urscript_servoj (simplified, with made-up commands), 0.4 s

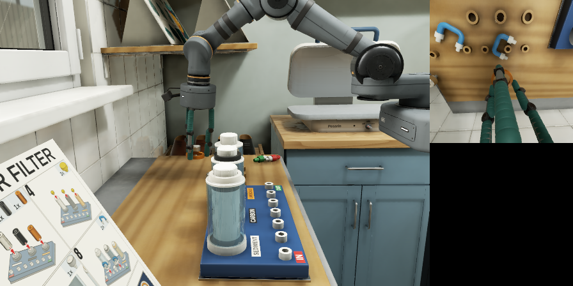R joints -14 23 48 79 -18 56 116, 679 -46 933, 9 -5 -99, -67 74 -10, 51. Torso joints 793. Base. Camera 540 948 1207, 8 -97 -24, -100 -7 -3
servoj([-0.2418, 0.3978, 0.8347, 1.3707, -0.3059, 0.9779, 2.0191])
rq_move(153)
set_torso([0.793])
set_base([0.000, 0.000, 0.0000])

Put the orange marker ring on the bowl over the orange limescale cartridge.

servoj([-0.3718, 0.4575, 0.4905, 1.6414, -0.2722, 0.9296, 2.0189])
rq_move(172)
set_base([0.000, 0.000, -0.0001])
